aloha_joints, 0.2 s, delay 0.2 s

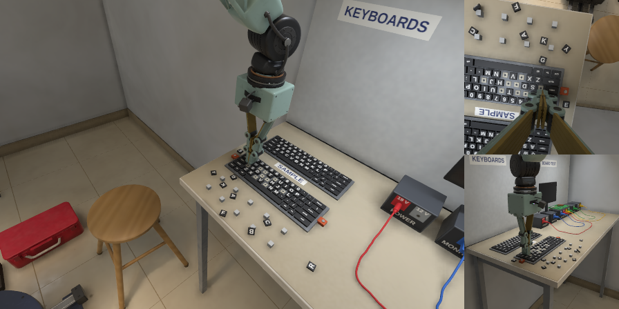R joints 19 62 71 0 47 161, 946 -310 33, 0 0 -100, 0 100 0, 0. Torso joints 210. Base. Camera 506 -639 495, 56 52 -65, 73 -68 8
[0.327, 1.077, 1.244, 0.006, 0.820, 2.807, 0.00, 0.210, 0.000, 0.000, 0.000]

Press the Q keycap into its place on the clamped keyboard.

[0.325, 1.026, 1.335, -0.001, 0.780, 2.605, 0.13, 0.210, 0.000, 0.000, 0.000]
